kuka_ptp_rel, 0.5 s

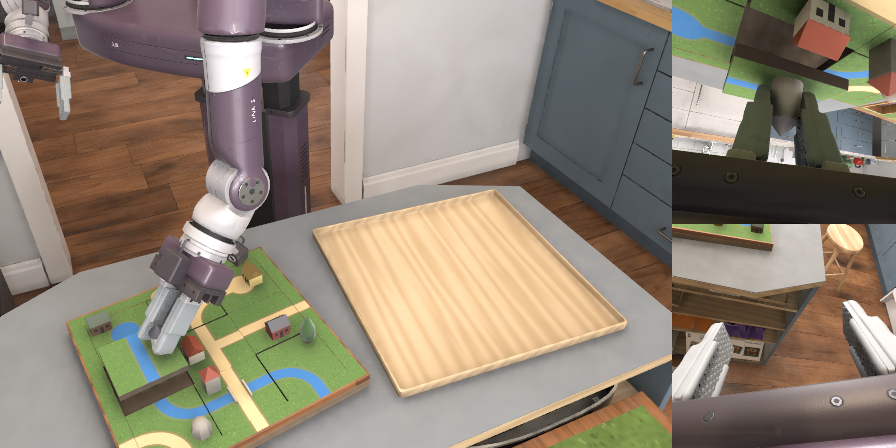R joints 56 16 58 131 -78 -63 122, 288 -177 210, 70 51 -50, 71 -56 43, 94. L joints 15 47 39 81 -46 -34 13, 564 227 84, 65 -25 -72, 36 93 0, 23. Torso joints 836. Base. Camera 993 633 688, -74 -28 -61, -35 94 0

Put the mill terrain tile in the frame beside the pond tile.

R: PTP_REL {A1 -0.06, A2 0.00, A3 -0.01, A4 0.00, A5 0.05, A6 -0.02, A7 0.02}
L: PTP_REL {A1 0.04, A2 1.84, A3 -0.02, A4 -1.50, A5 0.27, A6 -0.22, A7 -0.38}
L: GRIP(0.3)
